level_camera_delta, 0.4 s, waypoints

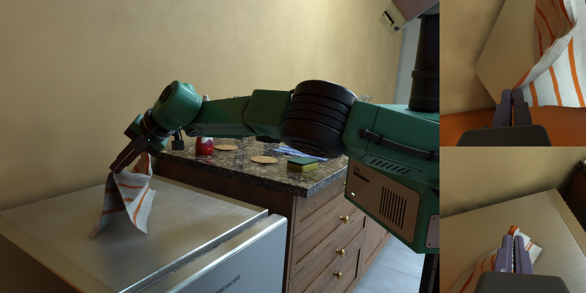R -198 227 978, -50 65 57, 82 17 54, 2. L -223 226 770, -64 69 34, 75 65 12, 2. Camera 387, 1 22 98, 100 -4 0

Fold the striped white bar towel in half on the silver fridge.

R539474510498520505502 L477475492498527522502
